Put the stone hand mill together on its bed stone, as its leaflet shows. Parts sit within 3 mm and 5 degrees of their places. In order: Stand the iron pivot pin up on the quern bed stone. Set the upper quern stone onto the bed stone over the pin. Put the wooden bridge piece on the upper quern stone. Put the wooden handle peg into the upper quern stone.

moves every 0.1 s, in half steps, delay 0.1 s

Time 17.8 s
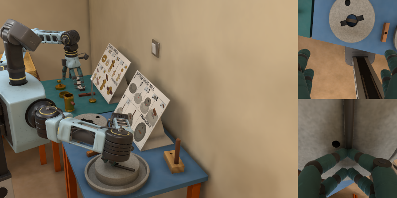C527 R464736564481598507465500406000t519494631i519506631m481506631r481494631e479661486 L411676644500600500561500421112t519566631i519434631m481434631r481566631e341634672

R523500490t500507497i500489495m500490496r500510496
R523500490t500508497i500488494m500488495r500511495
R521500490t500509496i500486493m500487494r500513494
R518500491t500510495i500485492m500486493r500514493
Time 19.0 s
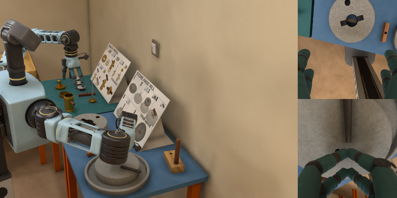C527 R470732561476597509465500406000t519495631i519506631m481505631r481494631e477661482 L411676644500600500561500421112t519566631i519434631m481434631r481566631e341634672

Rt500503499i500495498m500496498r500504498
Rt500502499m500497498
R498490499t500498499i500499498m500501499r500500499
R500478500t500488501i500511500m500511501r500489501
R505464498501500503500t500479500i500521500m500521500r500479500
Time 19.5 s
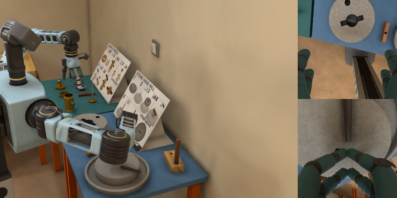C527 R470731561476597509465500406001t519491631i519508631m481509631r481492631e476661482 L411676644500600500561500421112t519566631i519434631m481434631r481566631e341634672

R512458495503500508500t500480500i500522500m500521500r500479500
R531466487508500520500i500515500r500485500
R554482478512498533500m500507500r500493500
R574496470516498544500m500502500
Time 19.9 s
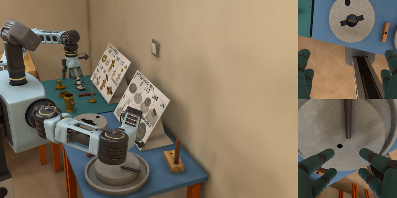C527 R475725560466593512465500406041t519471631i519528631m481528631r481472631e475660480 L411676644500600500561500421112t519566631i519434631m481434631r481566631e341634672

R585502465519498550500i500501500
R582504468518500548500e517510529
R570504473517500540500t500501500i500499500m500499500r500501500e521508538
R550502481512500529500
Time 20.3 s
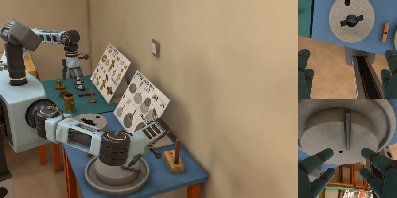C527 R487725555443579520466499406042t519471631i519529631m481529631r481471631e476662482 L411676644500600500561500421112t519566631i519434631m481434631r481566631e341634672

R531500487509498518500
R515500492504498509500
hold
R501500498
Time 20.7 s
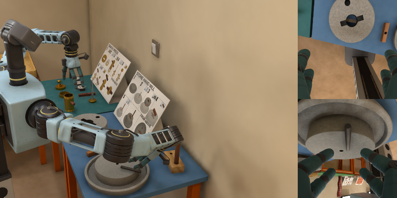C527 R493725553434571524467500406040t519472631i519528631m481528631r481472631e479663487 L411676644500600500561500421112t519566631i519434631m481434631r481566631e341634672

R498498499500500500500
hold
Rt500502500i500497500m500498500r500502500
R498506499t500505500i500495500m500495500r500505500
R499518497499502502500i500495500r500505500
R501534498t500505500i500495500m500495500r500505500
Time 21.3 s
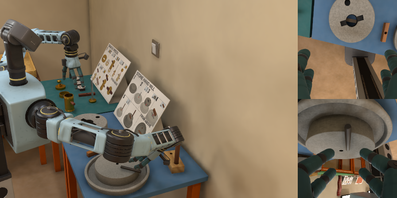C527 R493726553433571524467500406034t519475631i519525631m481525631r481475631e479663487 L411676644500600500561500421112t519566631i519434631m481434631r481566631e341634672

R501546498t500504500i500495500m500495500r500505500
R498546499t500504500i500495500m500495500r500505500
R497536501t500504500i500495500m500495500r500505500
R498522499t500504500i500495500m500496500r500505500
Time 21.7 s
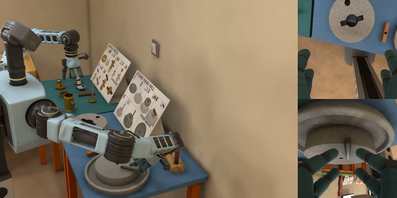C527 R493733553433570524466499406024t519480631i519520631m481520631r481480631e480666490 L411676644500600500561500421112t519566631i519434631m481434631r481566631e341634672

Rt500504500i500495500m500496500r500505500
Rt500504500i500495500m500496500r500505500
Rt500504500i500495500m500496500r500505500
Rt500504500i500495500m500496500r500505500
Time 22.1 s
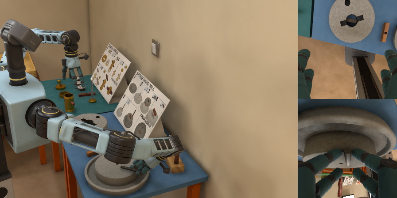C527 R494735553433570524466500406013t519485631i519514631m481515631r481486631e480666490 L411676644500600500561500421112t519566631i519434631m481434631r481566631e341634672

Rt500504500i500495500m500496500r500505500
Rt500499500i500499500m500496500r500505500
Rt500499500m500496500r500505500
Ri500500499m500496500r500505500
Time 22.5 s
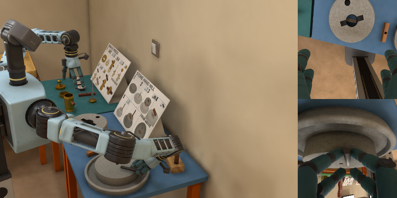C527 R494735553433570524466500406010t519486631i519512632m481511631r481492631e480666490 L411676644500600500561500421112t519566631i519434631m481434631r481566631e341634672

Rm500496500
Rt500501500i500497499m500499500r500501500
Rt500505498i500491497m500494497r500507497
Rt500509496i500485494m500488494r500513493
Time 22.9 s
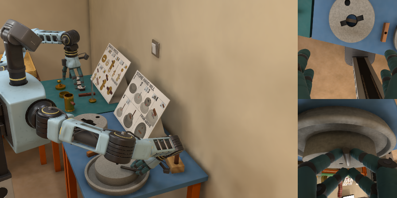C527 R494735553433570524466500406010t519486631i519512631m481508631r481494631e480666490 L411676644500600500561500421112t519566631i519434631m481434631r481566631e341634672

Rt500511495i500483492m500485492r500516491
hold
hold
R493486501496500487500
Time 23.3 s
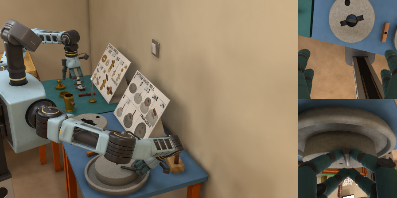C527 R494735553433570524466500406006t519487630i519510631m481507630r481496630e480666490 L411676644500600500561500421112t519566631i519434631m481434631r481566631e341634672

R487472503490500468500
R484460505484500453500
R478456507482500448500
R478456509480500447500
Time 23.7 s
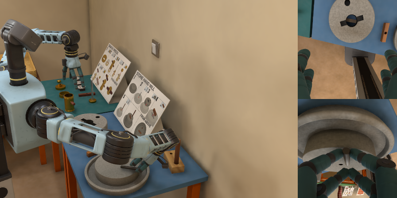C527 R492731553448583519466500406006t519487630i519510631m481507630r481496630e477662483 L411676644500600500561500421112t519566631i519434631m481434631r481566631e341634672

R475458510480500447500
R472460510481500445500
R469464511481500445500
R467466512482500448500
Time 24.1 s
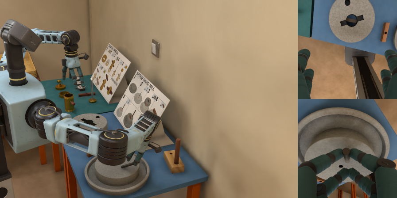C527 R489725554478597508466500406006t519487630i519510631m481507630r481496630e475659479 L411676644500600500561500421112t519566631i519434631m481434631r481566631e341634672

R465470511482500448500
R462472512480500447500e518476534
R462476512480500447500e525476551
R461480514480500447500
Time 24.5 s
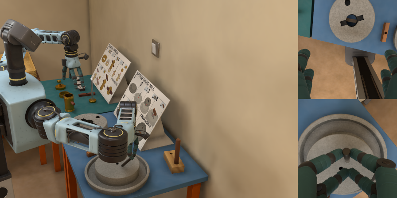C527 R484720556510599497466500406006t519487630i519510631m481507630r481496630e477655483 L411676644500600500561500421112t519566631i519434631m481434631r481566631e341634672

R460486513480500447500
R460490513480500447500
R460492513480500447500
R459494515480500447500e523476642
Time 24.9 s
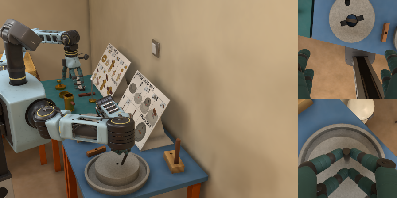C527 R478717558541590485466500406006t519487630i519510631m481507630r481496630e483653499 L411676644500600500561500421112t519566631i519434631m481434631r481566631e341634672

R459498515480500447500e509466662
R469498511485500459500e497468633
R482498504492500476500
hold
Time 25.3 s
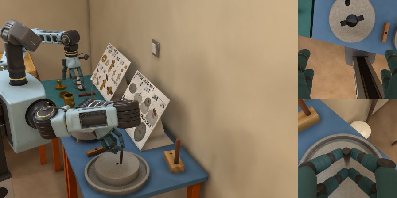C527 R472716561565572477466500406006t519487630i519510631m481507630r481496630e484648522 L411676644500600500561500421112t519566631i519434631m481434631r481566631e341634672

hold
hold
hold
hold
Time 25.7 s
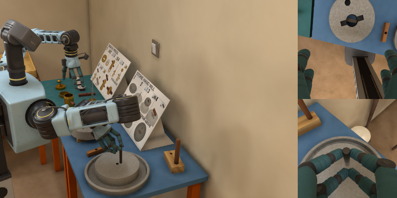C527 R472716560566571476466501406006t519487630i519510631m481507630r481496630e484648522 L411676644500600500561500421112t519566631i519434631m481434631r481566631e341634672

R491502504e497496514
R484506510e497492528
R475512519e490486551
R468516522e489484557
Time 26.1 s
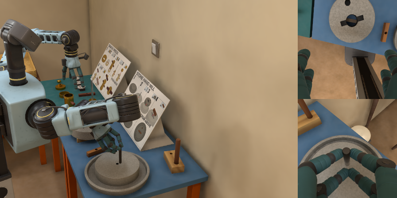C527 R470717561566571476466501406006t519488630i519510631m481507630r481496630e483647527 L411676644500600500561500421112t519566631i519434631m481434631r481566631e341634672

R475518519e488484550
R484516510e489488535
Re494490515
R496504498
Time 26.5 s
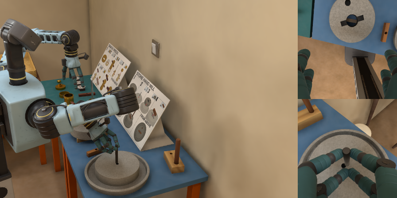C527 R467720565567571476466500406006t519488630i519510631m481507630r481496630e481645534 L411676644500600500561500421112t519566631i519434631m481434631r481566631e341634672

hold
hold
hold
R499500502
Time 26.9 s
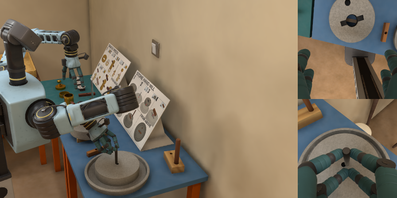C527 R467721565566571476466500406006t519488630i519510631m481507630r481496630e481644534 L411676644500600500561500421112t519566631i519434631m481434631r481566631e341634672

R502500505
R503502508
R503502511
R502504510t500509497i500483492
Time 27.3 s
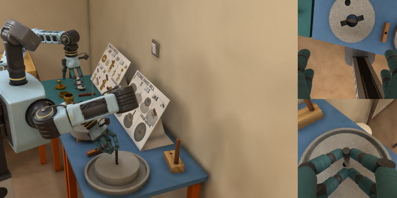C527 R467721566566571476466500406006t519488630i519510631m481507630r481496630e480645535 L411676644500600500561500421112t519566631i519434631m481434631r481566631e341634672

R502504505
R500506500
R499506497
R499506497
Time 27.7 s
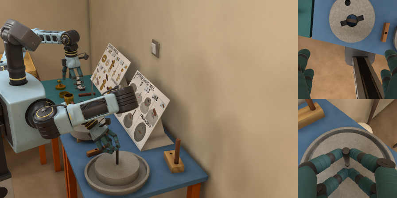C527 R467722567566571476466500406006t519487631i519510631m481507630r481496630e480645536 L411676644500600500561500421112t519566631i519434631m481434631r481566631e341634672

R498504499
R498504499
R498504499
R499506497
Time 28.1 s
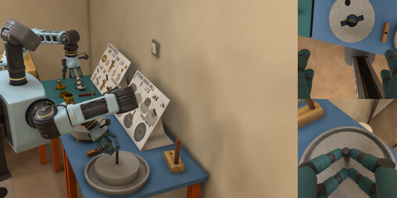C527 R467723567566571476466500406006t519487631i519510631m481507630r481496630e480646536 L411676644500600500561500421112t519566631i519434631m481434631r481566631e341634672

R499506497
R499508497
R498510499
R498510499
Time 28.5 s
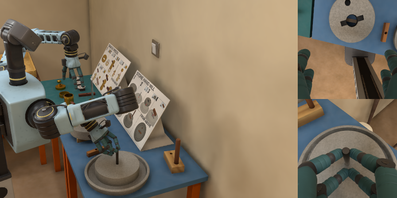C527 R467725567566571476466500406006t519487631i519510631m481507630r481496630e480647537 L411676644500600500561500421112t519566631i519434631m481434631r481566631e341634672

R499512497
R499512497
R499514497
R498512499
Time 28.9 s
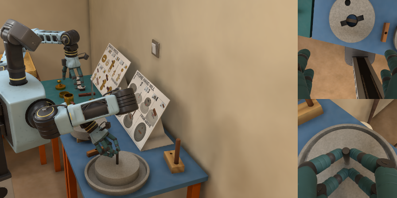C527 R467727567566571476466500406006t519487631i519510631m481507630r481496630e480648537 L411676644500600500561500421112t519566631i519434631m481434631r481566631e341634672

R498512499
R498512499
R499512497
R499510497
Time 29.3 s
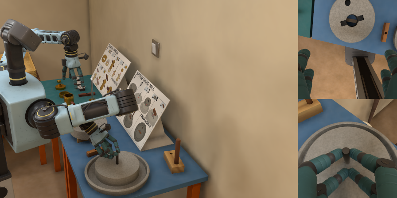C527 R467729567566571476466500406006t519487631i519510631m481507630r481496630e480650538 L411676644500600500561500421112t519566631i519434631m481434631r481566631e341634672

R499506497
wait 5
R499500497
hold
hold
Rt500505498i500491496m500492496r500508496 L500504500498502499500t500489500i500511500m500511500r500489500
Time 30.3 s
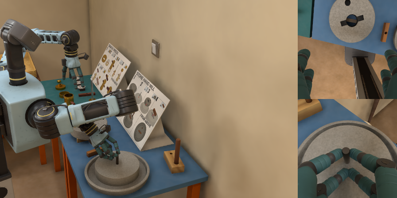C527 R467730567566571476466500406006t519487631i519510631m481507630r481496630e480650539 L411676644500600500561500421112t519566631i519434631m481434631r481566631e341634672

R499498497t500501500i500499500m500499500r500501500 L501508503496502498500t500488500i500512500m500512500r500488500
R501496498t500498500i500502500m500502500r500498500 L503514508492504498500t500489500i500511500m500511500r500489500
R500496500t500496500i500504500m500504500r500496500 L503518511490506497500t500498500i500501500m500501500r500499500
R498496499t500491500i500509500m500511500r500487500 L507526517487508495500t500491501i500513502m500513502r500487502
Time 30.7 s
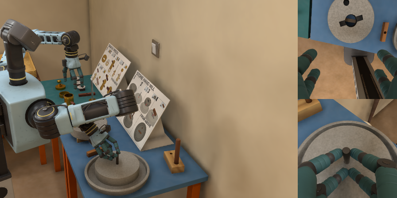C527 R468730567566571476466500406011t519485631i519512631m481509631r481494631e480650538 L411678645501600496560496420092t519554631i519445631m481445631r481555631e340636673

R498494499t500479500i500522499m500523500r500474500 L508534520484510496500t500496500i500504500m500504500r500496500
R499488497t500470500i500531500m500533501r500464500 L510542525480514494500i500502499m500502499r500498499
R499478497t500473500i500530500m500532500r500466500 L510548528477516493500t500499499i500501499m500501499r500499499
R499458497t500484500 L513552531476516490500t500486500i500520500m500520500r500480500
